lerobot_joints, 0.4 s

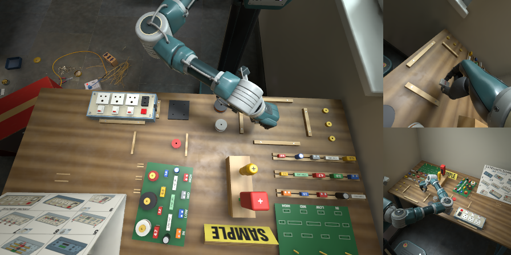R joints 77 36 -81 93 104 -63 -45, 517 6 72, 2 1 -100, -8 100 1, 4, tips 15 34 124, 16 61 125, 6 45 62, -10 42 56, -22 41 51. Torso joints 642. Base. Camera 766 -224 667, -33 -1 -95, -6 100 1
{"j1.pos": 76.9, "j2.pos": 36.4, "j3.pos": -80.8, "j4.pos": 93.4, "j5.pos": 104.0, "j6.pos": -62.9, "j7.pos": -44.7, "grip.pos": 4, "thumb_x.pos": 15.4, "thumb_y.pos": 34.0, "thumb_z.pos": 124.1, "index_x.pos": 16.1, "index_y.pos": 61.3, "index_z.pos": 125.1, "middle_x.pos": 6.4, "middle_y.pos": 45.2, "middle_z.pos": 62.4, "ring_x.pos": -10.2, "ring_y.pos": 41.7, "ring_z.pos": 56.4, "little_x.pos": -21.7, "little_y.pos": 41.1, "little_z.pos": 51.3, "t1.pos": 641.7, "forward.pos": 0.0, "left.pos": 0.0, "turn_left.pos": 0.0}

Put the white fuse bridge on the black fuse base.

{"j1.pos": 75.6, "j2.pos": 52.8, "j3.pos": -77.5, "j4.pos": 98.8, "j5.pos": 110.6, "j6.pos": -67.3, "j7.pos": -54.1, "grip.pos": 0, "thumb_x.pos": 17.2, "thumb_y.pos": 50.0, "thumb_z.pos": 118.6, "index_x.pos": 18.3, "index_y.pos": 45.7, "index_z.pos": 119.3, "middle_x.pos": 6.4, "middle_y.pos": 45.2, "middle_z.pos": 62.3, "ring_x.pos": -10.1, "ring_y.pos": 43.6, "ring_z.pos": 55.6, "little_x.pos": -21.6, "little_y.pos": 41.9, "little_z.pos": 50.4, "t1.pos": 642.4, "forward.pos": 0.0, "left.pos": 0.0, "turn_left.pos": 0.0}
